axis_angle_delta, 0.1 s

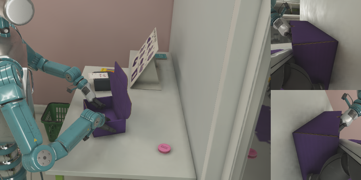R 501 -109 30, 72 2 -70, -2 100 0, 11, tips 14 33 123, 21 60 124, 5 60 125. L 496 120 29, 72 2 -70, -3 100 0, 11, tips 14 -35 123, 21 -61 124, 4 -61 125. Base. Camera 171 -1347 933, 29 83 -47, 95 -30 5

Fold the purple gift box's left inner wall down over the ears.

right position: 0.0 0.0 0.0; rotation: 0.83 0.56 0.00 0.7; gripper: 1.3; thumb: 0.1 -0.3 0.0; index: 0.0 0.1 0.0; middle: 0.0 0.4 0.0
left position: 0.0 0.0 -0.1; rotation: -0.82 0.57 -0.03 0.8; gripper: 1.4; thumb: 0.1 0.4 0.0; index: 0.0 -0.2 0.0; middle: 0.0 -0.4 0.0
base: 0.0 0.0 0.0
